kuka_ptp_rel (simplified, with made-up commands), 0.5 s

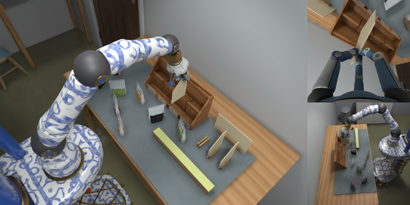R joints 27 32 29 86 -20 45 -81, 656 -69 306, 38 -3 -92, 3 100 -1, 0, tips 0 -9 146, 5 4 146, -5 4 146. Torso joints 565. Base. Camera 65 -529 1078, 41 45 -79, 74 -67 0

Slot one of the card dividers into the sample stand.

PTP_REL {A1 -17.24, A2 2.29, A3 -4.84, A4 2.45, A5 -5.65, A6 -3.67, A7 19.75}
GRIP(26.9)
SET_index({index_x 0.9, index_y -0.7, index_z 0.4})
